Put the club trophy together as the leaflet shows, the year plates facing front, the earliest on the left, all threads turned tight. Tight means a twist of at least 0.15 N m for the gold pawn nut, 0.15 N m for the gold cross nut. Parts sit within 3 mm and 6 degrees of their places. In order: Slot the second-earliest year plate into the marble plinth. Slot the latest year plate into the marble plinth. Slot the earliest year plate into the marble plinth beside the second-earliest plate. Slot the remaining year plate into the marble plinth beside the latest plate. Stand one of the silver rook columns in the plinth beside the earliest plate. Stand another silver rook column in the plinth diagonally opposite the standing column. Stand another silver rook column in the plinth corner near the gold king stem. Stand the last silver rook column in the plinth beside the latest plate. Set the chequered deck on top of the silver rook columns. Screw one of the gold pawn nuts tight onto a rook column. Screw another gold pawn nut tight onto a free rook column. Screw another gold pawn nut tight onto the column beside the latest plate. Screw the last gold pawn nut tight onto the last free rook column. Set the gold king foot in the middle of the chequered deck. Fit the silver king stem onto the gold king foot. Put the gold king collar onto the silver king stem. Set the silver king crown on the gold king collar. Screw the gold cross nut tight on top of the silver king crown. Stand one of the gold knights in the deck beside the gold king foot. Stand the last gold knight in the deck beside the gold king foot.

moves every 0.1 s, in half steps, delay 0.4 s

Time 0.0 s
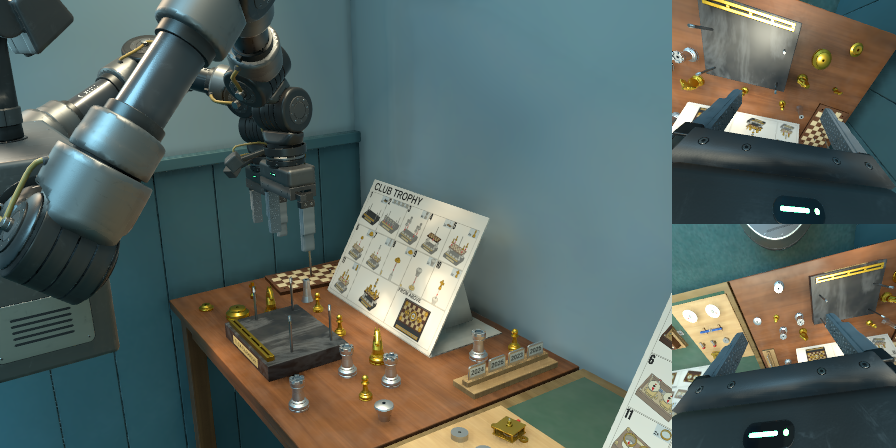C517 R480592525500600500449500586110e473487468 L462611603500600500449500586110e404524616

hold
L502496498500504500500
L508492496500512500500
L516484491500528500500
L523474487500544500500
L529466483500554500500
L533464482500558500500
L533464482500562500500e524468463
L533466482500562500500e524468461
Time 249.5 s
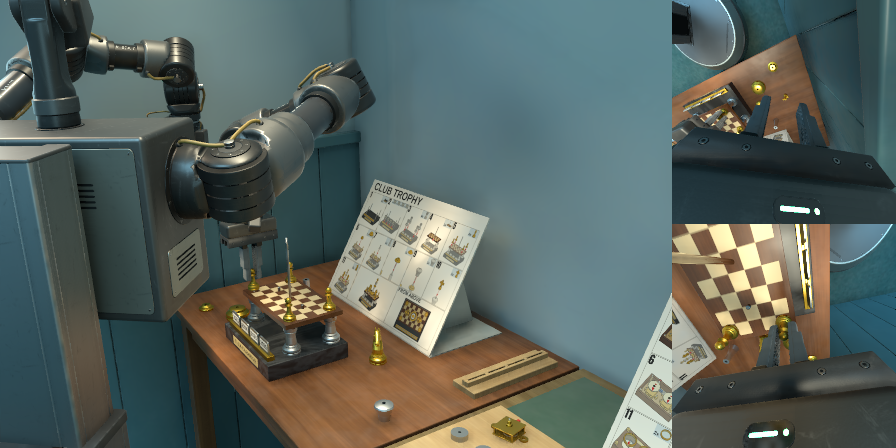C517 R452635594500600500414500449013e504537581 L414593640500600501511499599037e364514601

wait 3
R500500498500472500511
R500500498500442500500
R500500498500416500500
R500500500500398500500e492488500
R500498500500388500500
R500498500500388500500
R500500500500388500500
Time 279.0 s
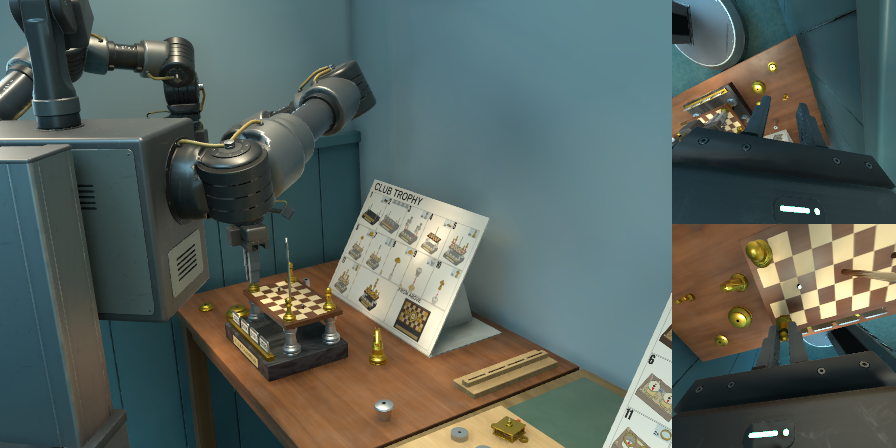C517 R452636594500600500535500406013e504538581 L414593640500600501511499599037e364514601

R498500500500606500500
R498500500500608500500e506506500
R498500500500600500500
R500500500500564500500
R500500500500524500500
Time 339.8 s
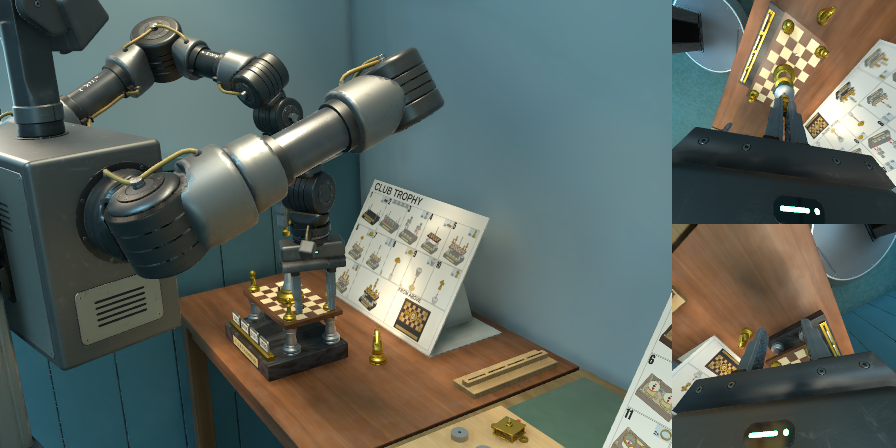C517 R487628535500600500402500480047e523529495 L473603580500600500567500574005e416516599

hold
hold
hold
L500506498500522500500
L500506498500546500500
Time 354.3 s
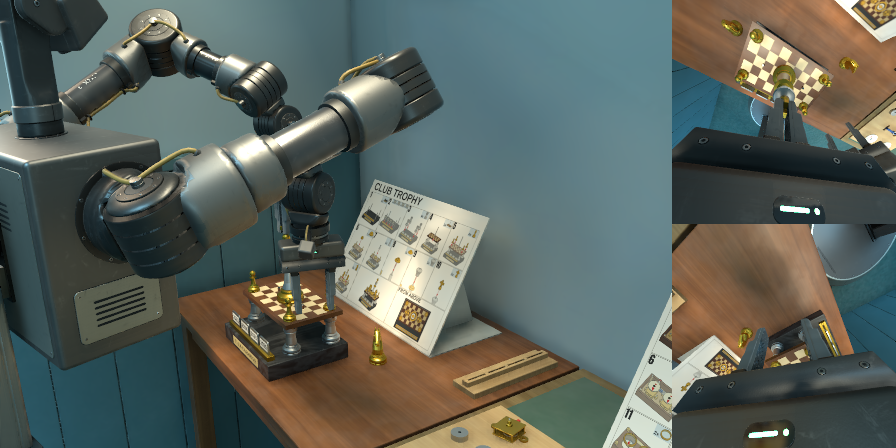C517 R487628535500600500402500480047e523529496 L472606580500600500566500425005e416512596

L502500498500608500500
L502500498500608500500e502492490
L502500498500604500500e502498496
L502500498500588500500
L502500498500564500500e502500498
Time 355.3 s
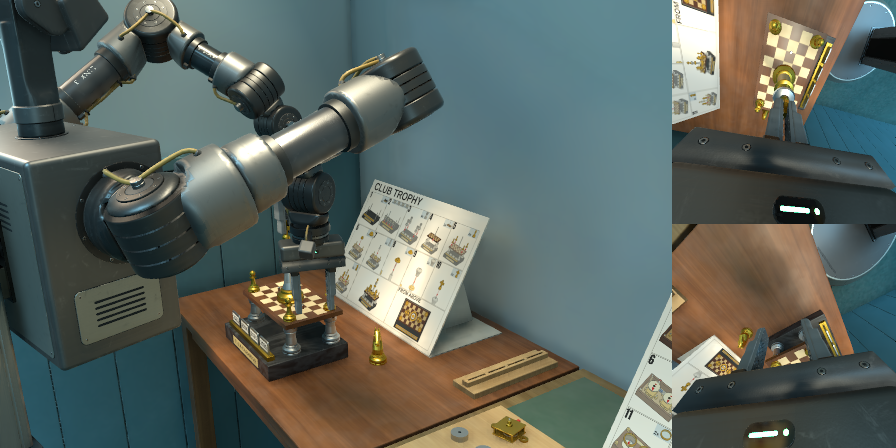C517 R487628535500600500402500480047e523529496 L472606580500600500414500448005e416505590

L502500496500424500500
L502500498500404500500
L500498500500392500500
L500498502500390500500
L498500502500390500500
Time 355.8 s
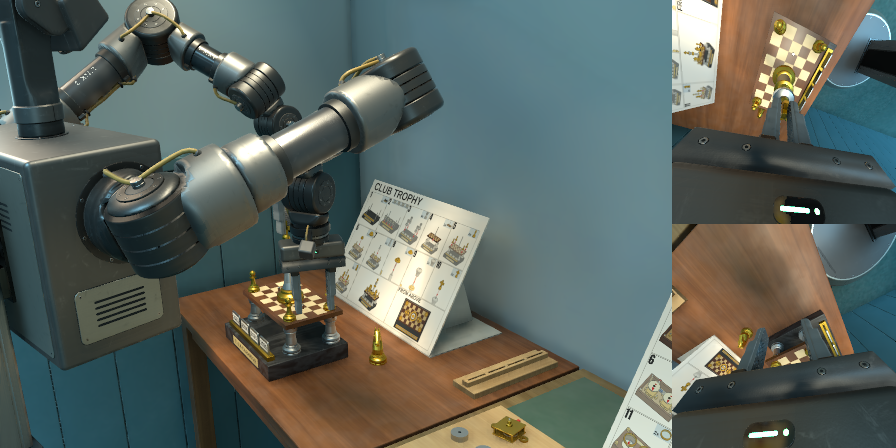C517 R487628535500600500402500480047e523529496 L472606580500600500426500433018e416506591

L500500500500392500500e501516514
L500500498500394500500
L500498498500392500500
L498500500500392500500
L500500502500390500500
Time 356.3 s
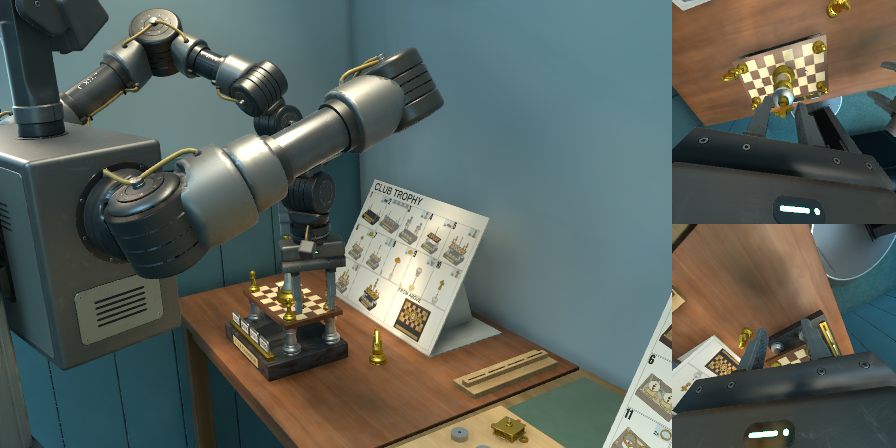C517 R487628535500600500402500480047e523529495 L472605580500600500514500401033e416512596

L500500500500392500500
L500498500500392500500e502504500
L500500498500392500500e502496496
L500498498500398500467
L498500498500414500500e500496498
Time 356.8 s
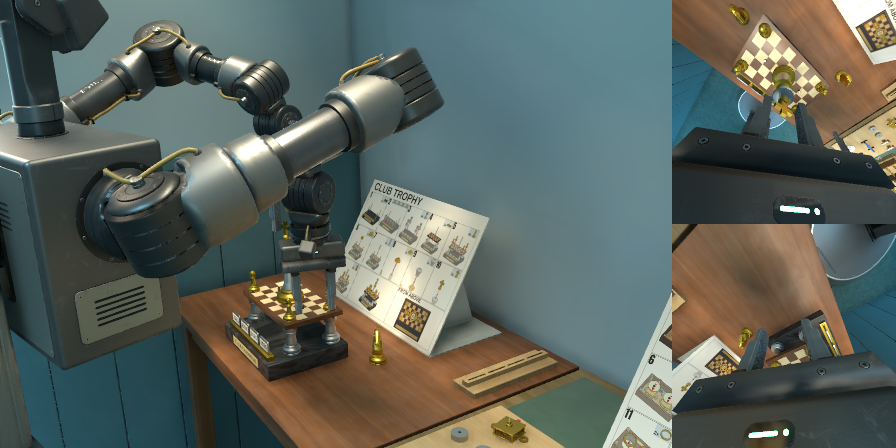C517 R487628535500600500402500480047e523529496 L473605580501600500590500457033e416517600

L500500502500442500500
L500498500500488500500
L500500498500532500500e500490492
L500500500500572500500
L500500500500596500500
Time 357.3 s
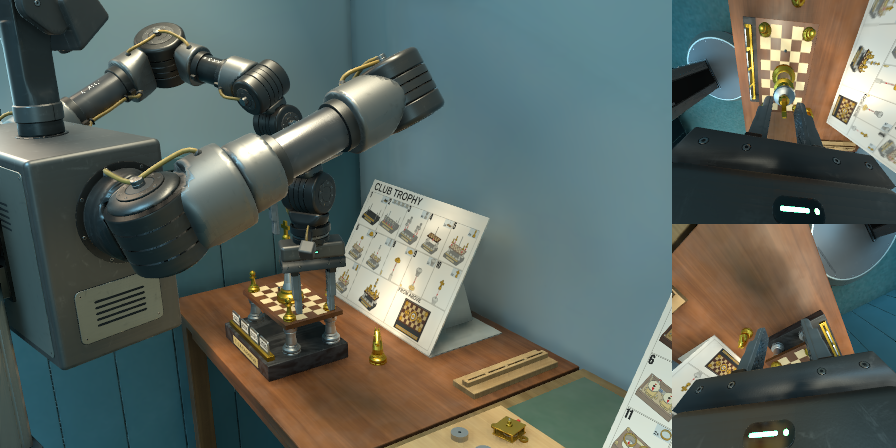C517 R487628535500600500402500480047e523529496 L472605580500600501591499541023e417518600

L500500500500606500500
L502500500500610500500
L502500500500608500500
L502500500500608500500
L502500500500608500500
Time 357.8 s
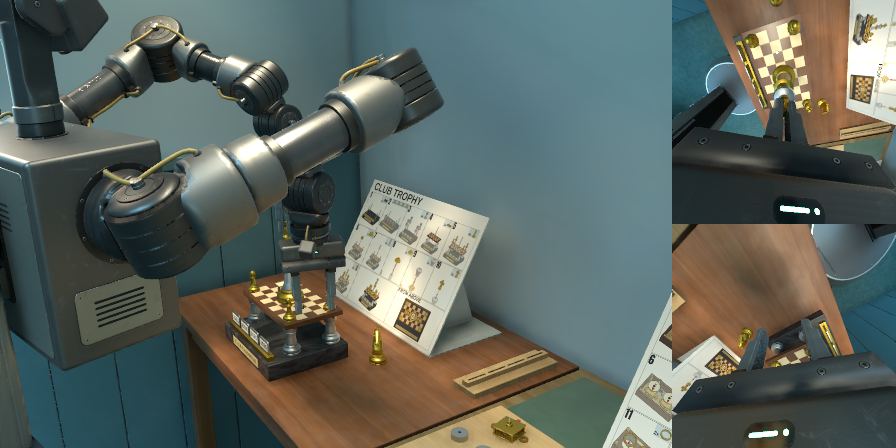C517 R487628535500600500402500480047e523529496 L472605580500600500600500493005e416515598

L502500500500608500500
L502500498500608500500e501478480
L502500498500608500500
L502500498500608500500
L502500498500610500500
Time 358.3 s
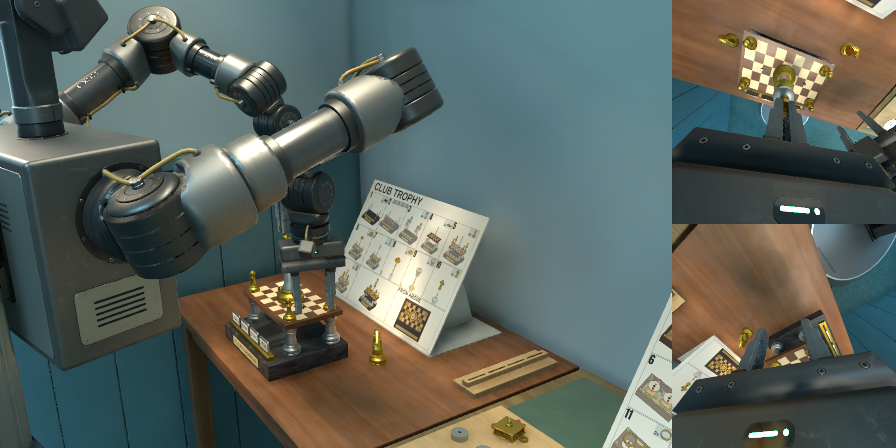C517 R487628535500600500402500480047e523529496 L472605580500600500550500413005e416511595

L502500498500608500500
L502500498500606500500e502498496
L502500498500586500500
L502500498500560500528
L502500498500512500500
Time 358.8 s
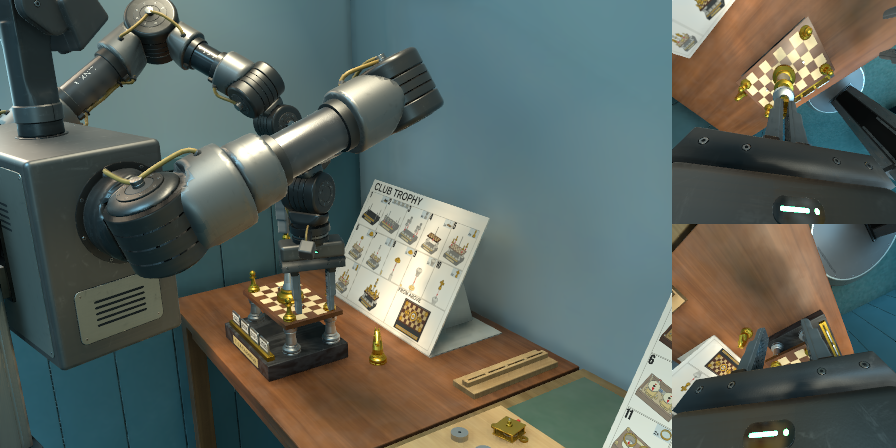C517 R487628535500600500402500480047e523529496 L472605580500600500455500411005e416505591

L502500498500468500500
L500500500500428500500
L500500500500404500500
L498500500500392500500
L500500500500392500500
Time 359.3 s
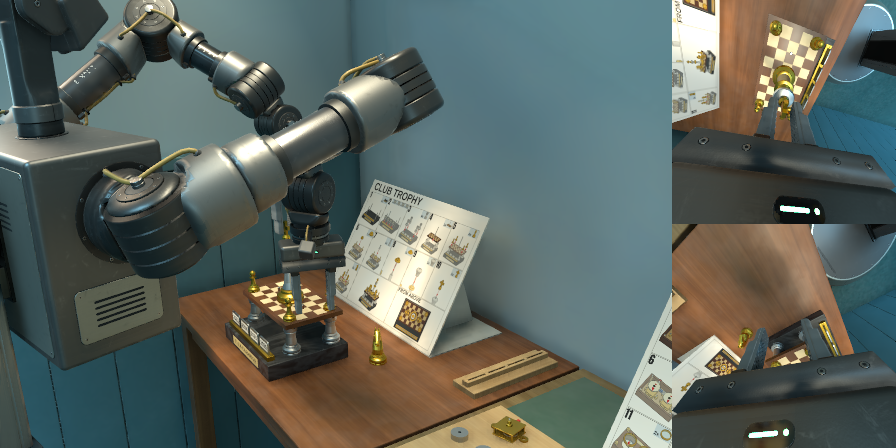C517 R487628535500600500402500480047e523529496 L472605580500600500419500441026e416504589

L500500500500392500500
L500500500500394500500
L500500500500392500500e503518512
L500500500500392500500
L500500500500392500500
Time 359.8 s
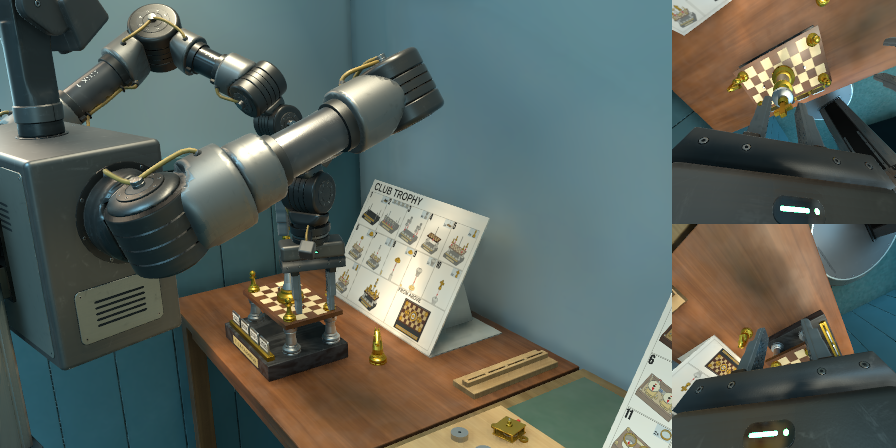C517 R487628535500600500402500480047e523529496 L473605580500600500494500400033e416510594

L500500500500390500500
L500500500500390500500
L498500500500392500500e502514508
L498500500500392500500e502498498
L500500498500398500467
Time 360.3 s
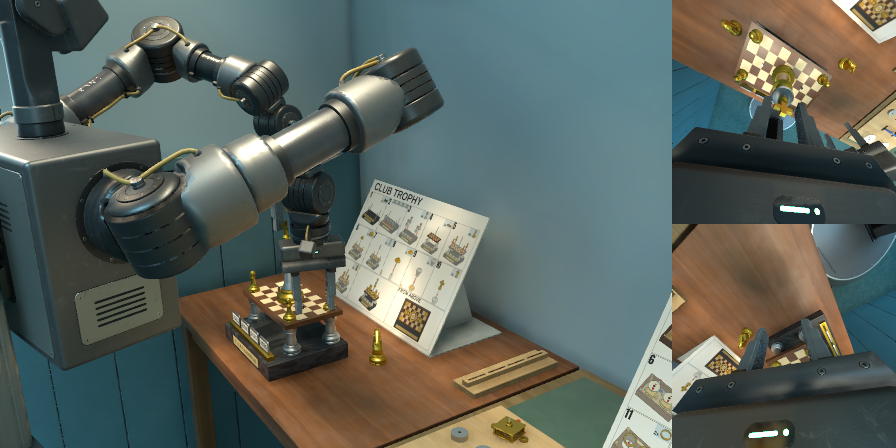C517 R487628535500600500402500480047e523529496 L473605580501600500580500440033e416515599

L500500498500414500500e502506502
L500500500498440500500e502500498
L500500502500488500500
L500500500500532500500
L502500498500572500500
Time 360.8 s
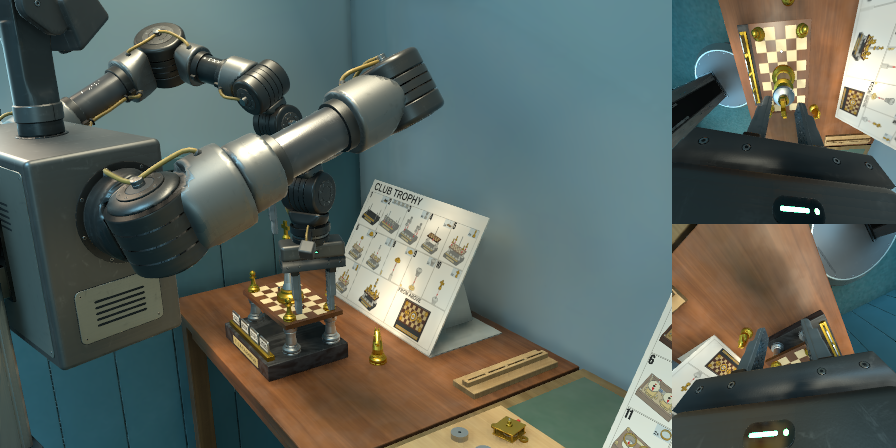C517 R487628535500600500402500480047e523529496 L472605580500600500595500530033e417518600

L502500498500596500500e499478486
L502500498500608500500
L502500498500608500500
L502500498500610500500
L502500498500610500500e499478482
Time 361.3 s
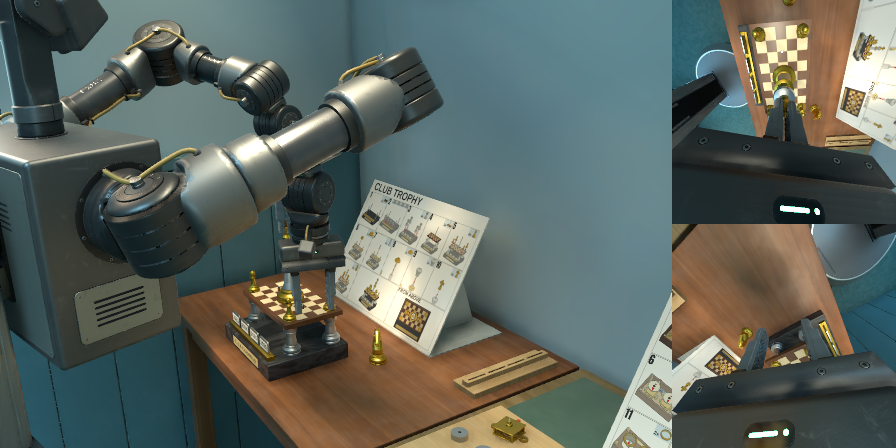C517 R487628535500600500402500480047e523529496 L472605580500600500599500512005e417517600

L502500498500610500500
L502500498500608500500
L502500498500608500500e501478480
L502500498500608500500
L502500498500608500500
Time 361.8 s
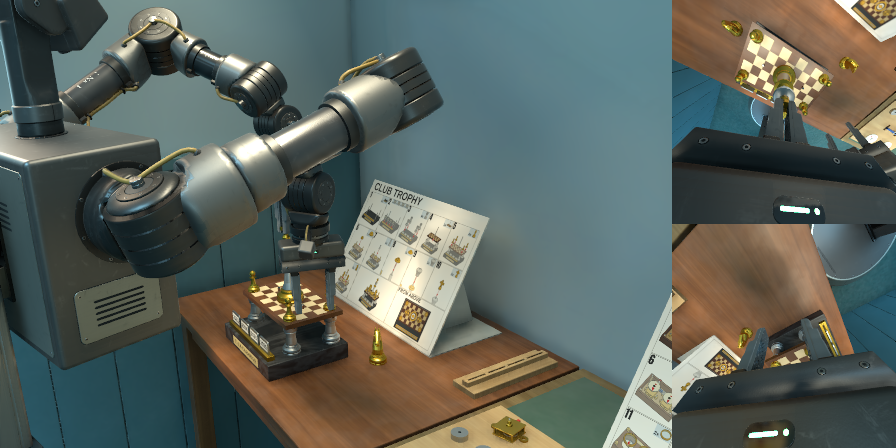C517 R487628535500600500402500480047e523529496 L472605580500600500565500424005e416511596

L502500498500610500500
L502500498500610500500e502498496
L502500498500604500500
L502500498500586500500e502500498
L502500498500562500500e500506504
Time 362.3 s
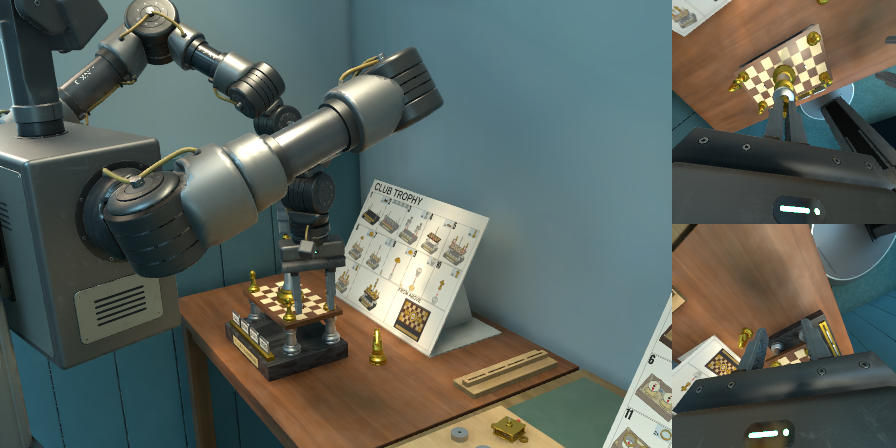C517 R487628535500600500402500480047e523529496 L472606580500600500474500404005e416506591

L502500498500536500500
hold
hold
hold
L502500498500478500528
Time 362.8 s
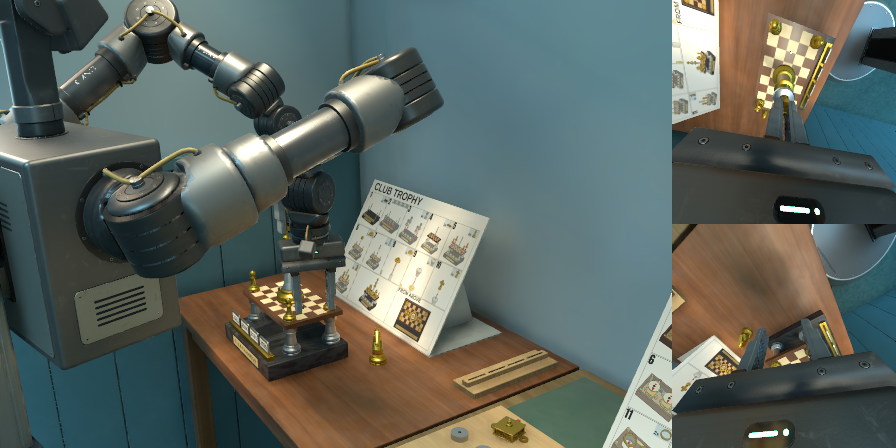C517 R487628535500600500402500480047e523529496 L472606580500600500415500448005e416505590

L502500498500452500500
L502500498500422500500
L500500498500402500500
L500500500500392500500
L500500500500392500500
